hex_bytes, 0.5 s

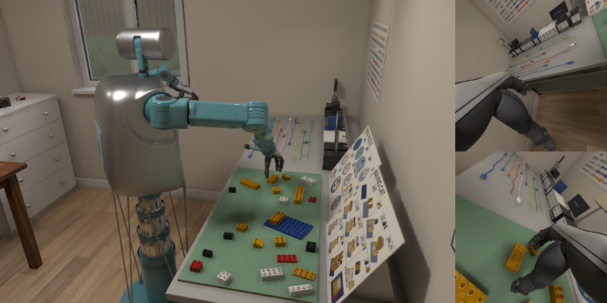R 185 713 1438, -1 100 0, 65 1 76, 78, tips 15 0 124, 23 93 126, 7 93 126. L -238 505 1859, 0 100 0, -90 0 -43, 96, tips 15 12 123, 21 -106 124, 4 -106 125. Base. Camera 781, -1 39 92, 100 3 0

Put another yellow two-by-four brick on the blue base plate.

88E8C383D7F77F36E92F4800800800800800800800800800800800800800800800000800800800800800800800800800800800800
